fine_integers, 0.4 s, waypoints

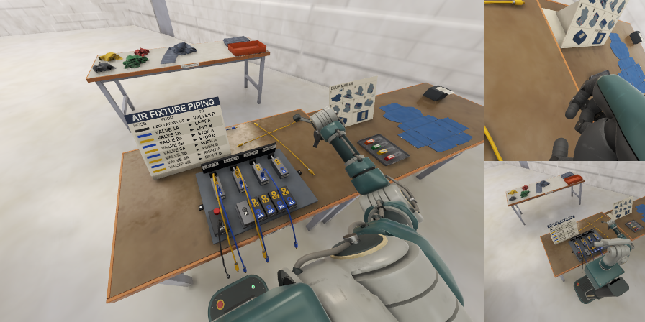R 495 -584 1021, -12 -10 -99, 54 -84 2, 14, tips 17 26 106, 17 68 107, 7 43 74, -9 40 66, -21 39 59. Base. Head -23 50. Camera 123 -37 1563, 59 -24 -77, -39 -92 0
49491,-58366,102069,29489,8595,-2137,1439,1727,2626,10590,1724,6816,10748,659,4316,7401,-942,4024,6555,-2147,3856,5926,0,0,0,-3982,8805

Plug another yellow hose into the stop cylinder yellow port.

43900,-57047,93128,29349,4164,-7925,1492,1718,2623,10592,1728,6804,10743,661,4316,7411,-944,4036,6556,-2081,3840,5863,-7,-9,6,-3969,8781
